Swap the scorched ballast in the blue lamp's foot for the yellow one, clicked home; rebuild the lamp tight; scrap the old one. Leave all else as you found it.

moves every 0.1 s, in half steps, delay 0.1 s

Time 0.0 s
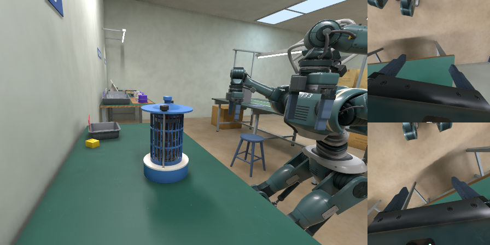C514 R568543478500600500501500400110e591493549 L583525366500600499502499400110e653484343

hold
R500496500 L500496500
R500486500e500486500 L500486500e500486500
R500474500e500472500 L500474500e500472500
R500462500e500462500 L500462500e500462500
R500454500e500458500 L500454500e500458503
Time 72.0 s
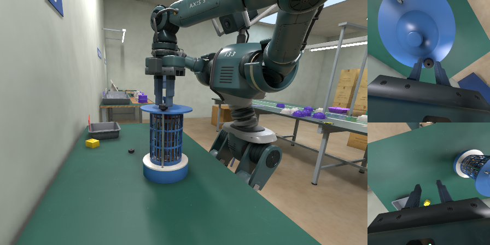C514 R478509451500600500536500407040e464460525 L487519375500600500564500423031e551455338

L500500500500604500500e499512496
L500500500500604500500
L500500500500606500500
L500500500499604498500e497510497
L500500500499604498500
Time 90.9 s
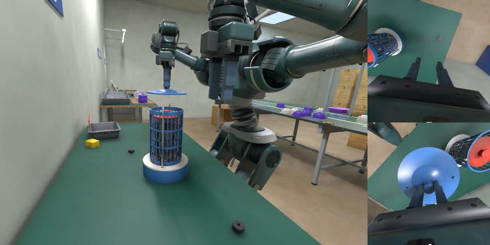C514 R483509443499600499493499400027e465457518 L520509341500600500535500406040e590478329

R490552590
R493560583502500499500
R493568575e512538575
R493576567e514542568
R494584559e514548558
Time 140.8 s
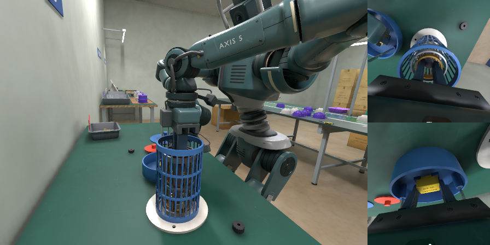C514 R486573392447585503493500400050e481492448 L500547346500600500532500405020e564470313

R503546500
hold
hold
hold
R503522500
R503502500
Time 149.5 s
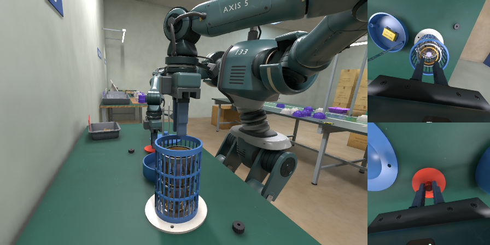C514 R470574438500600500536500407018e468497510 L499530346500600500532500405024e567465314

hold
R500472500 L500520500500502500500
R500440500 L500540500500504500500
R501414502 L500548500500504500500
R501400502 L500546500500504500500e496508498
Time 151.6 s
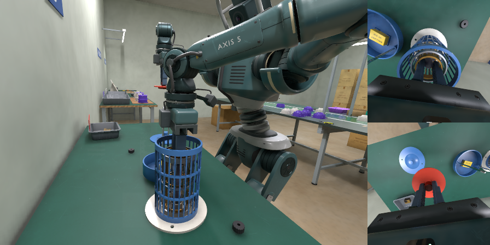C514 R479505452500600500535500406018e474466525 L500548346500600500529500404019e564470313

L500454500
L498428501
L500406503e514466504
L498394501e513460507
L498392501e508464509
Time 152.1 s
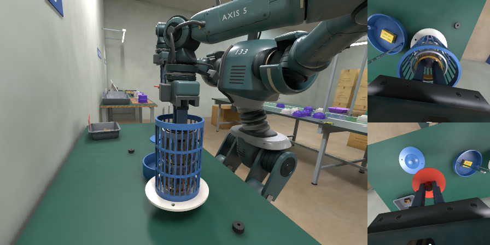C514 R478505452500600500535500406018e474466525 L499528346500600500529500404019e567464314

L498394501e506464511
L496392501
L493392503498498501500
L491394505
L489402506500498500500e488458523
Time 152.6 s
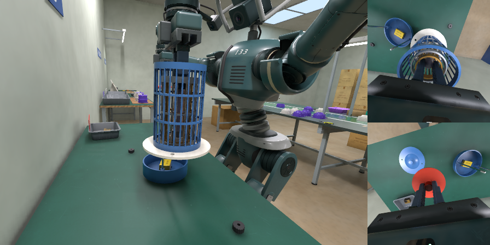C514 R478505452500600500535500406018e474466525 L498499347500600500530500405019e566454318

L488414507500496500500
L486434508
L488456507498498501500
L493478503
L497492500500498500500
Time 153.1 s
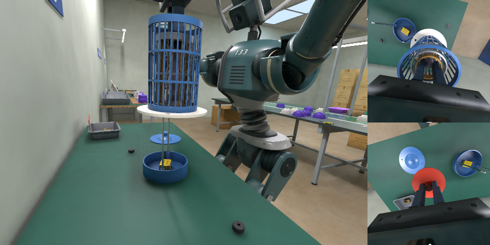C514 R478505452500600500535500406018e474466525 L495484348500600500532500405019e563447322

L500498500
hold
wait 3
L499486511
L496476527
L489476553
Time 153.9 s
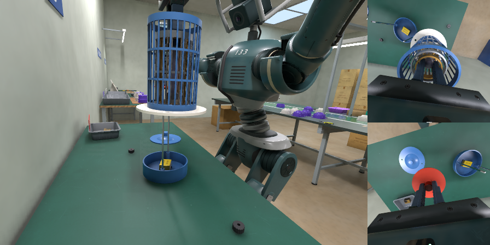C514 R478505451500600500535500406018e474466525 L494483350500600500532500405019e561446324

L483488575e468472531
L480500590498498501500e460472537
L481506598e456474541
L481510595500498500500e454480542
L484512582e457484540
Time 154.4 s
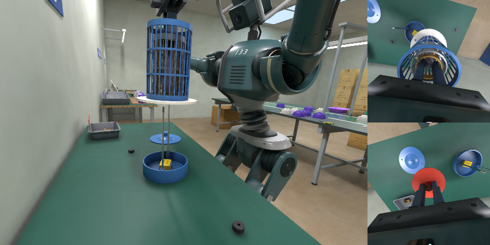C514 R478505452500600500535500406018e474466525 L489482372500600500533500406019e550439334

L488510561e468490531
L491504540e479492522
L495500519
hold
hold
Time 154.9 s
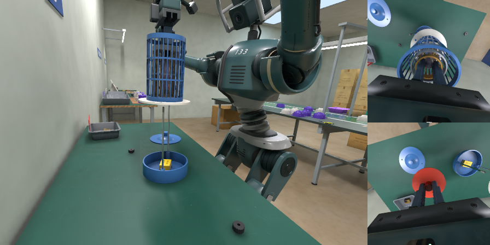C514 R478505452500600500535500406018e474466525 L486484384500600500534500406019e545438339

hold
hold
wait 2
L504500517500498500500
L505502532
L505500537
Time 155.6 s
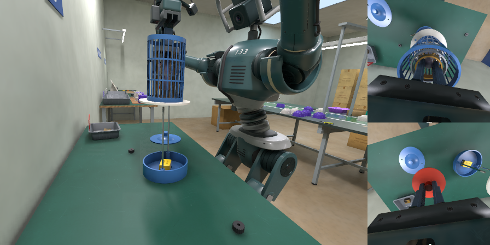C514 R478505452500600500535500406018e474466525 L487485388500600500534500406019e544437340

L502500532
L501504517500498500500
L502508506
L502508499
L502508499
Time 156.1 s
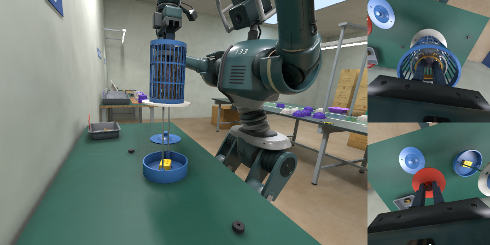C514 R478505452500600500535500406018e474466525 L487487392500600500535500406019e542437341

L500510500
L500510500
L500504500
hold
hold
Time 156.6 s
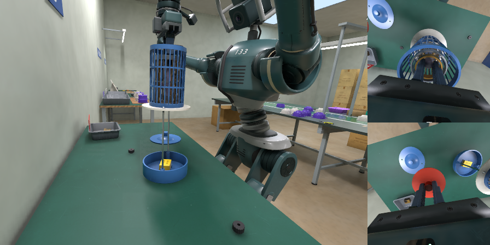C514 R478505452500600500535500406018e474466525 L487489392500600500535500406019e542438341

hold
L500520500
L500546500e495512494
L502570499e491520492
L500586500e484526490
L500592500e481530489
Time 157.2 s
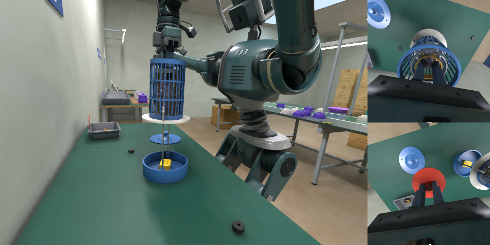C514 R478505452500600500535500406018e474466525 L487504392500600500535500406020e540442339

L500590500e481532492
L502592499e478534495
L503588500e476536496
L501576502e479530499
L501560502e483524501
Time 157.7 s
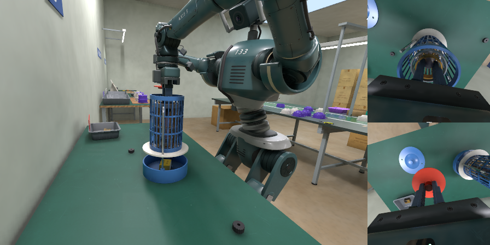C514 R478505452500600500535500406018e474466525 L487529392500600500535500406020e534452337

L500542500e488518502
L502530499502500499510e493512501
L500516500502500499504
L500500500500500500500
L500480500
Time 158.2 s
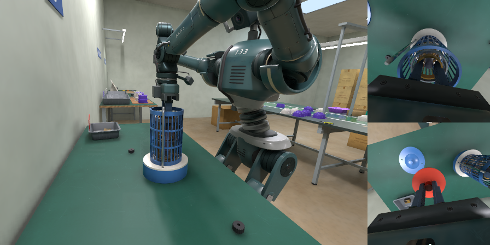C514 R479505452500600500535500406018e474466525 L487536392500600500535500406024e532455338

L500460500
L502442499
L502436499
L500442500
L500456500
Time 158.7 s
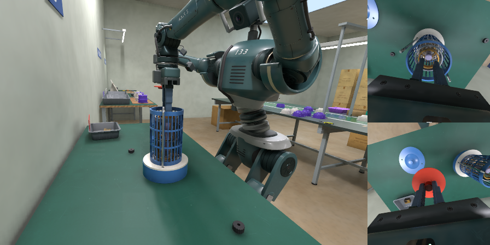C514 R479505452500600500535500406018e474466525 L487522392500600500535500406024e536449337

L500476500
hold
hold
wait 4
R504496476500504500500 L507478492500498500500e514484499
R507492448500510500500 L516460482500494500500
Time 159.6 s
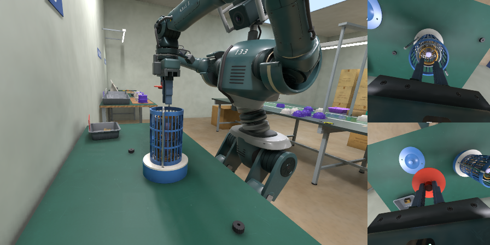C514 R479505451500600500535500406018e473465523 L487519392500600500535500406024e538447337

R511488424500516500500e482472427 L533468455500488500500
R514486409500520500500e485468412 L551488433500482500516
R515488401500520500500e489472404 L560508421500478500500
R515490398498520501500 L564524417500476500500
R514492399498520501500 L563534416500476500500
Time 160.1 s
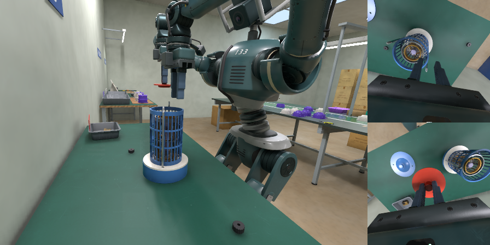C514 R482502428500600501520501402018e470458499 L499515376500600500549501413039e556449324

R513496402498520501500 L561540420500476500500
R515502401498520501500 L560544421499476498500
R515508401498520501500 L560546421499478498500
R514522409500520500500e521500414 L557550424500478500500
R511534424500516500500e519506428 L553554426500480500500e592578477
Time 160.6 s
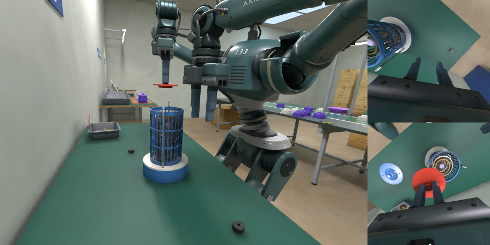C514 R486503402500600500501500400018e474456473 L516526354500600500567500426040e581464312

R507540451498510501500 L553560429500480500500e587588487
R501538476 L553568432500480500500
R499524493497502500500 L545574438500482500500
L539580446500484500500
R500500500500500500500 L530590455500486500500
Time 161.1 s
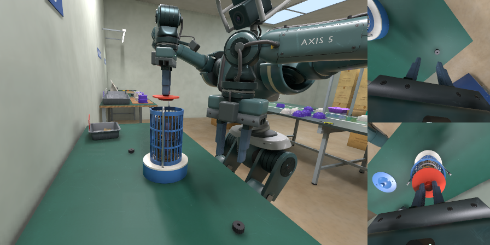C514 R488511392500600500494500400018e475459466 L530545336500600501579501439040e603483312

R500500500 L524594466498490501500
L515578480498494501500
L507556492
L502528499
hold
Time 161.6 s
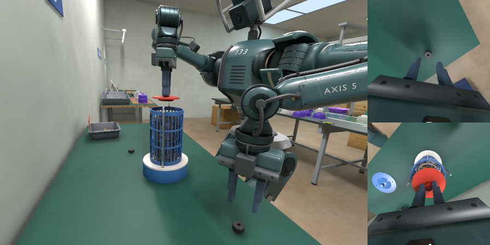C514 R488511392500600500494500400018e475459466 L536565329500600500583500444040e605486312

L498500501
hold
hold
hold
hold
R501526502
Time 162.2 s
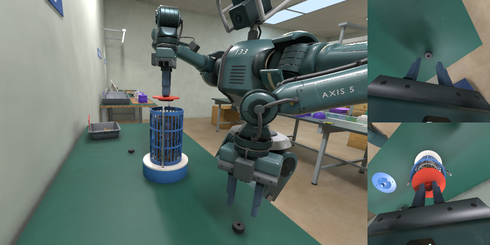C514 R488511392500600500494500400018e475459466 L536566330500600500583500444040e604485312

R505552503
R505558503
R504552502
R501542502
R500530500
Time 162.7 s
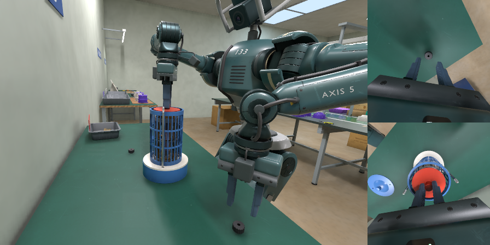C514 R489524393500600500494500400018e473465466 L536566330499600500583500444040e604485312

R501516502
hold
R500502500
hold
R500502500500500500516
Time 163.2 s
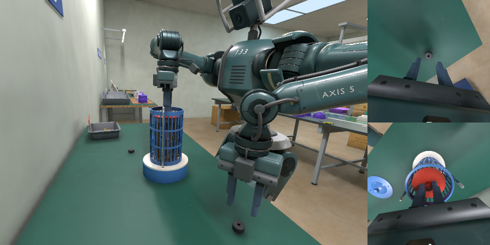C514 R489526393500600500494500400018e473466466 L536566330499600500583500444040e604485312

hold
hold
hold
R500494500
R500472500
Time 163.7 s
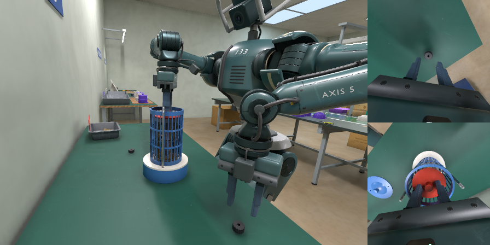C514 R489527393500600500494500400034e473466466 L536566330500600500583500444040e604485312

R498446501
R499432511
R497432528
R494448559
R491470587502500499510 L500500500
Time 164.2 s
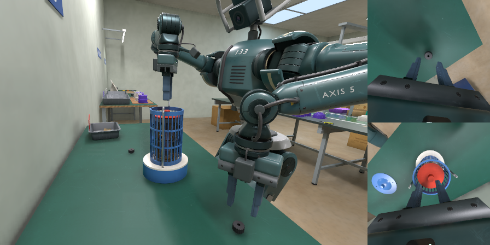C514 R488512397500600500494500400034e473459473 L536566329499600500583500444040e604485312

R490488603e484490601 L500500500
R490502608
R490512608
R490516606
R490522606
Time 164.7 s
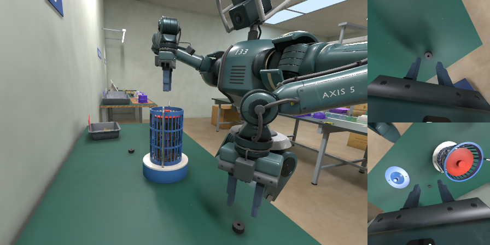C514 R485511425500600500494500400044e470460502 L536566329499600500583500444040e604486312

R489526604
R489532604e522526610
R489536601
R491544597
R490554593
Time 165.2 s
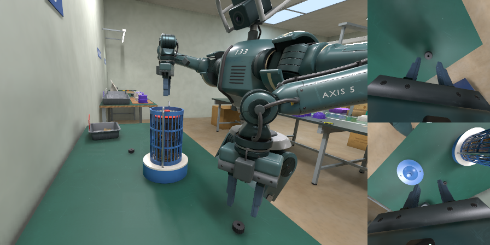C514 R482519453499600500494500400044e476469531 L536566329499600500583501444040e604486312

R491564584
R492574576
R495582563499500498500
R496590552
R497598538e527530527
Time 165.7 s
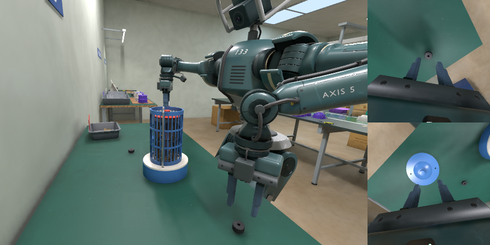C514 R480539474500600499493500400044e489482550 L536566329499600500583500444040e604486312

R497598525e509524511
R498580514
R501558507
R498528501
hold
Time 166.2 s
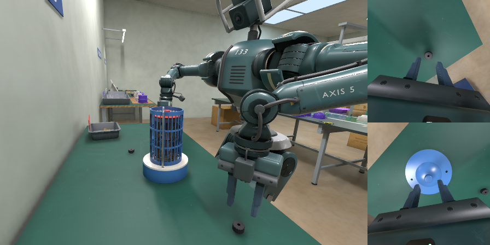C514 R479560479501600500493500400044e490487551 L536566329499600500583500444040e604486312

hold
hold
hold
R500520500
R500538500
R501542502
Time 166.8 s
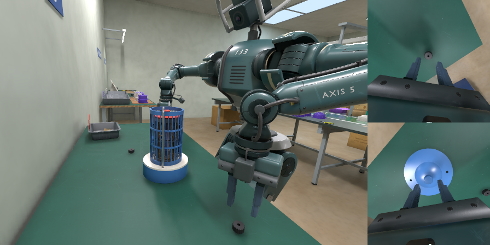C514 R479563479500600500493500400044e489488550 L536566329499600500583500444040e604486312

R498540501
R498536501
R500530500
R500516500
hold
